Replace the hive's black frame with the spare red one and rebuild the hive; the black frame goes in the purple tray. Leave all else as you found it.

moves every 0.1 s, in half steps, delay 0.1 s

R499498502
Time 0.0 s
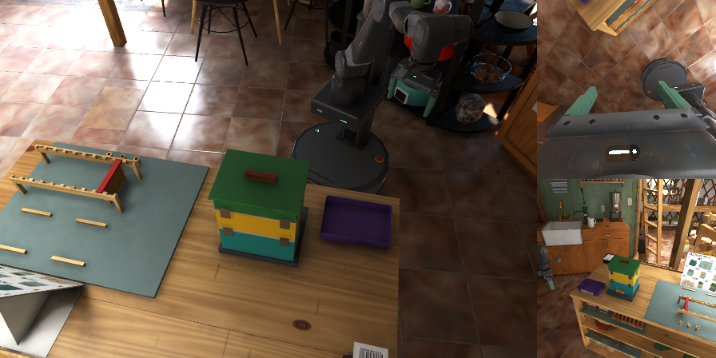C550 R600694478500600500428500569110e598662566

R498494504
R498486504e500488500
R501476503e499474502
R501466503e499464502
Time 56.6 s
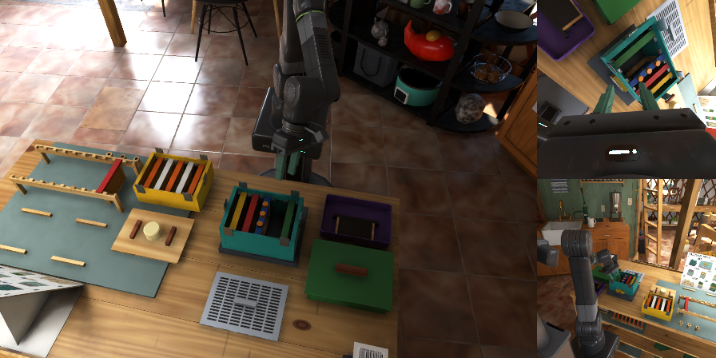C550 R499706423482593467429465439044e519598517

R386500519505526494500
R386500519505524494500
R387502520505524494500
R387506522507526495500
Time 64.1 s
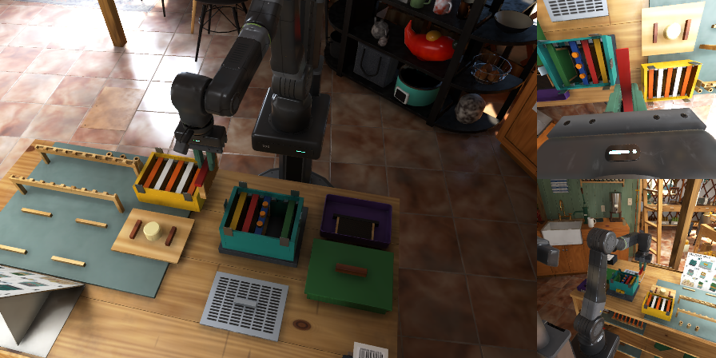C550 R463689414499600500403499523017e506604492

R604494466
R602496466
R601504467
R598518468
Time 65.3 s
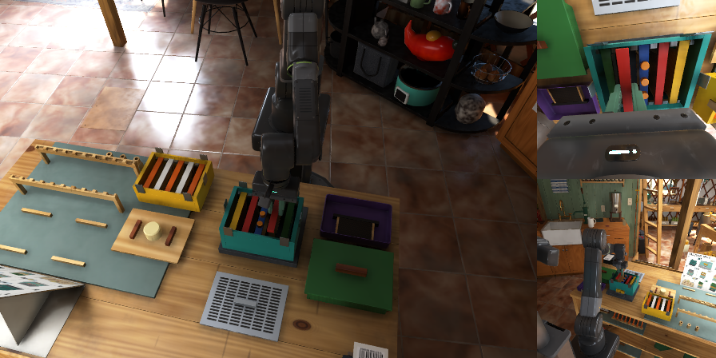C550 R501720401500600500403500523017e518611477

R501510503
hold
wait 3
R498498504
R496498503
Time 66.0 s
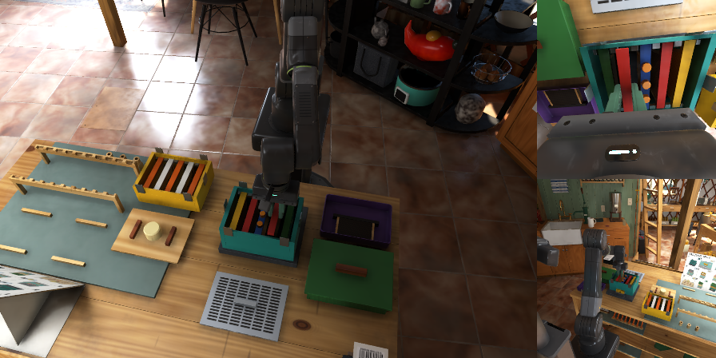C550 R501721401500600500403500523017e518611476

R496498503
hold
hold
hold
R497500501
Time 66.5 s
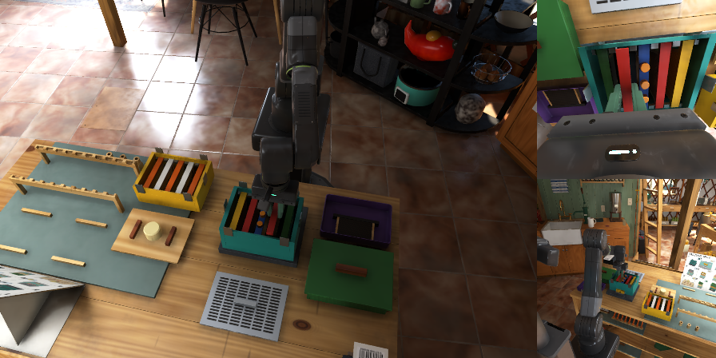C550 R501721401500600500403500523017e517611476

R497502501
R497504501
R499506502
R499508502
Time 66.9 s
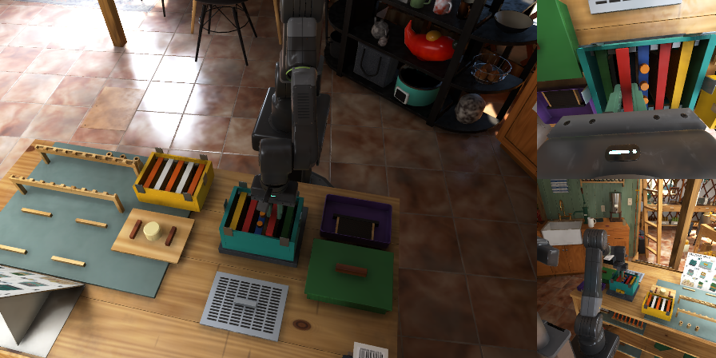C550 R500723401500600500403500523017e517611475

R501508503
R501508503
R501508503
R500508500
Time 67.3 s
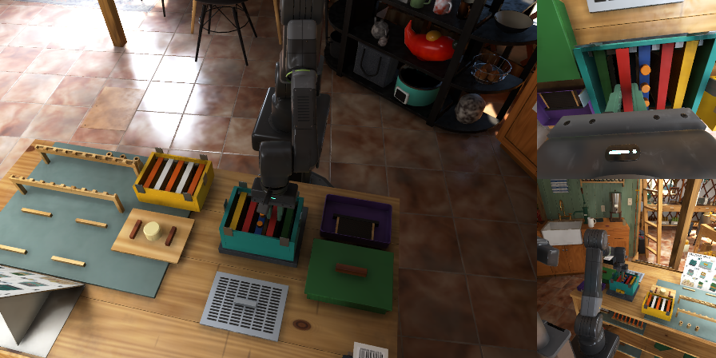C550 R500725401500600500403500523017e517612474

R500508500
R499508502
R499508502
R499508502
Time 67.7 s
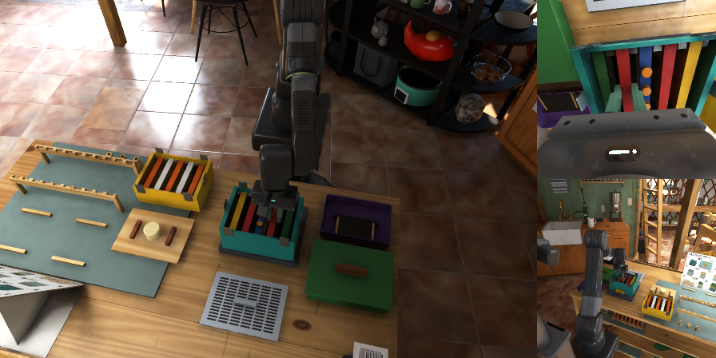C550 R500727401500600500403500523017e517613473

R501510503
R498512504
R498508504
hold
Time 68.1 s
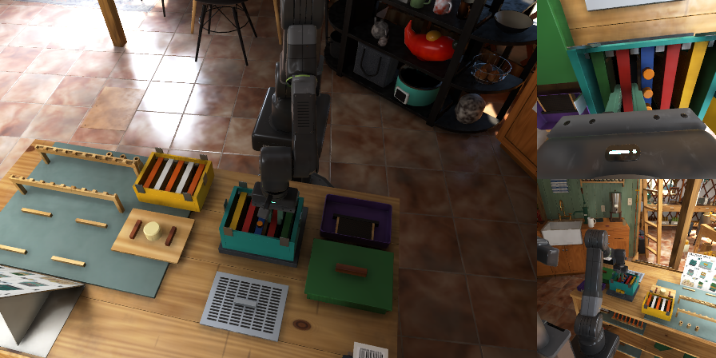C550 R501728401500600500403500523017e517613472

R499498502
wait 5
R498502504
R498506504
R498506504500500500500
hold
hold
R499498502
hold
hold
hold
R499500502500500500510
R499500502500500500508
hold
hold
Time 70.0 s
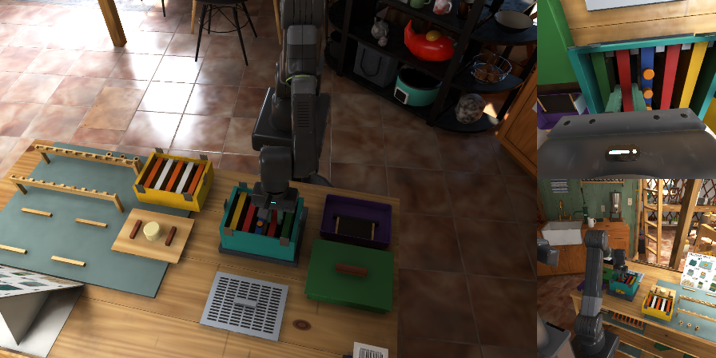C550 R501729401500600500403500523027e517613472

hold
hold
R501486503
R500458504
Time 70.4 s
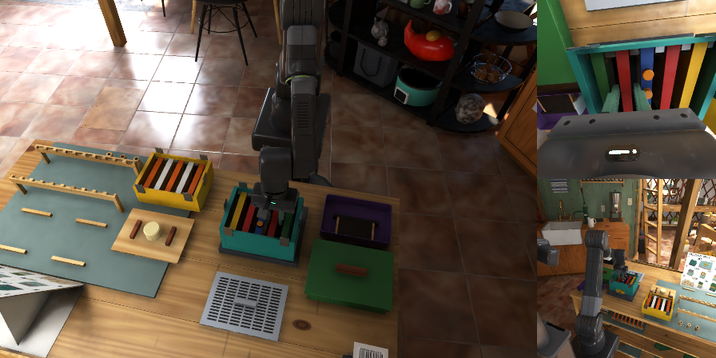C550 R500728401500600500403500523025e517613473

R497432501
R495418493
R491428478
R483462458
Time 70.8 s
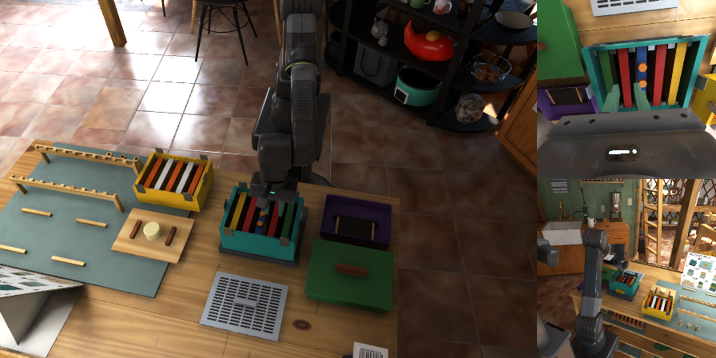C550 R500713399500600500403500523025e517610478

R475498438
R467526421
R464542411
R463546408
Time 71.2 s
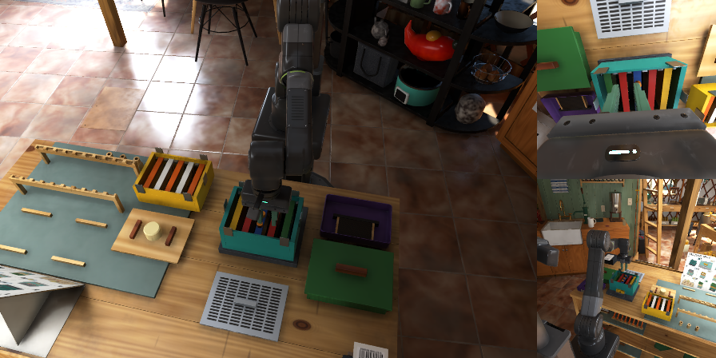C550 R494715384500600500403500522025e514620463

R463546408
R463548408
R465552413
R467552421
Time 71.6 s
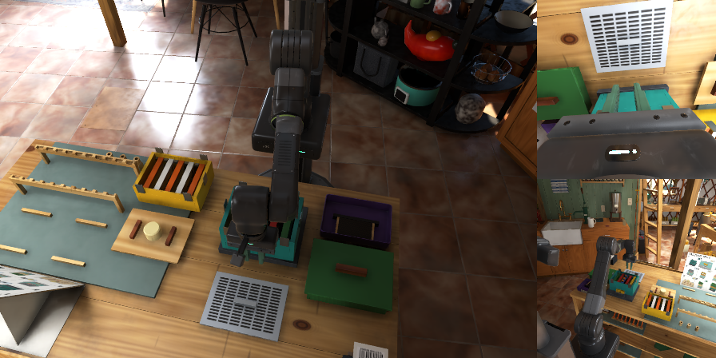C550 R485725363500600501403500523025e509638445

R475548438
R486544466
R495534488
R499520497
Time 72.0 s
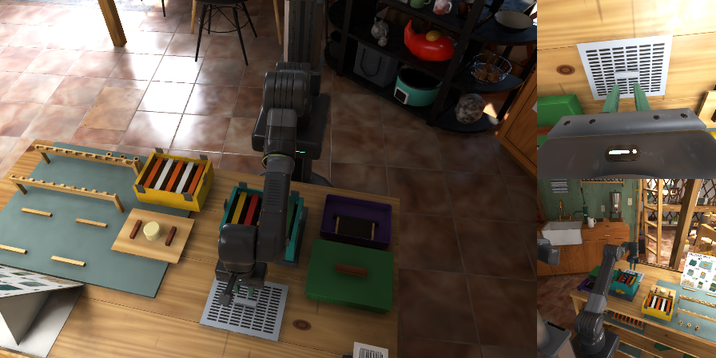C550 R481737352500600500403500523025e507650436

R500512500
hold
hold
hold
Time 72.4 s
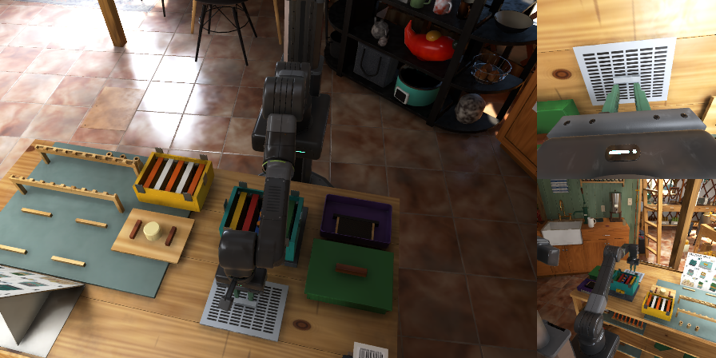C550 R481738351500600500403500523025e507651436

R501498503500498500540
R501498503500498500540
R501498503500500500540
R499498502500500500540
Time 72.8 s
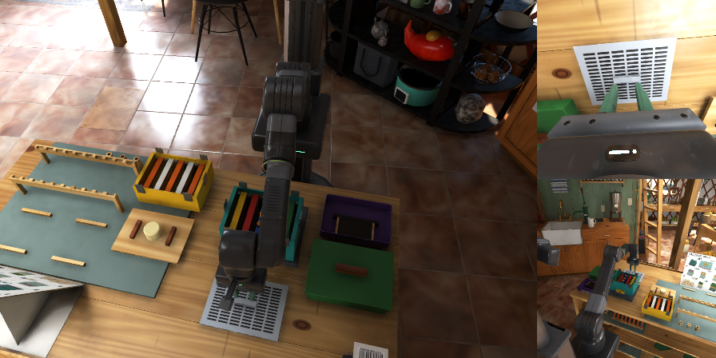C550 R481738351500600500402500522063e507651436

R499498502500500500522
hold
R501510503
R499538502
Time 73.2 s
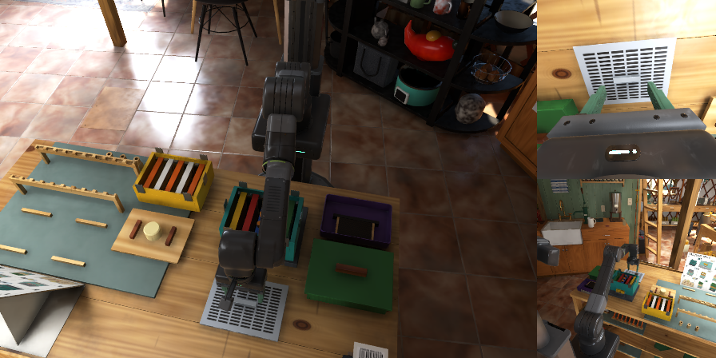C550 R481739351500600500402500522075e507651436

R499556502
R500552500
R499534502
R499514502
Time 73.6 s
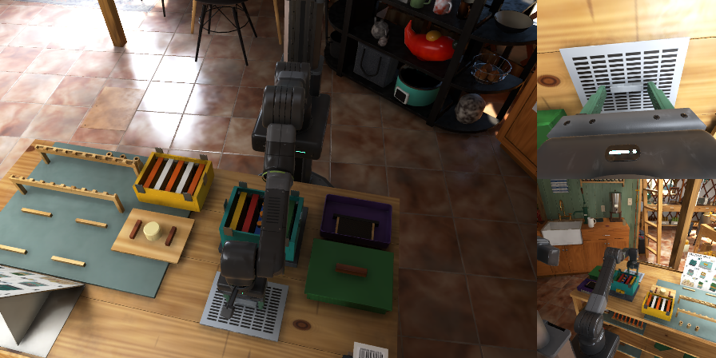C550 R481751351500600500402500522075e507656433

hold
hold
R501498503500502500460
R501498503500502500460
R501498503498500499460
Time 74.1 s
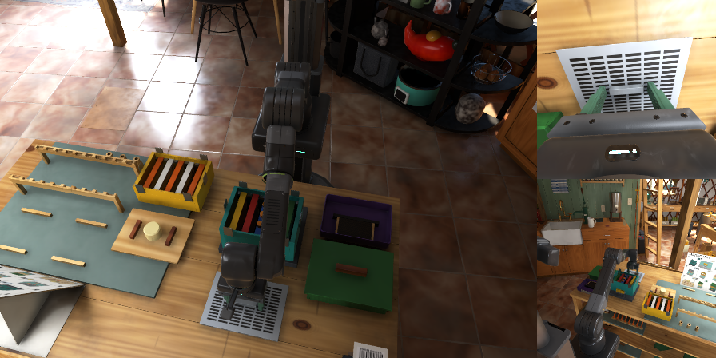C550 R481751351500600500403500523075e507656433

hold
R499498502500500500460
R500498500500500500490
R499490502500500500490
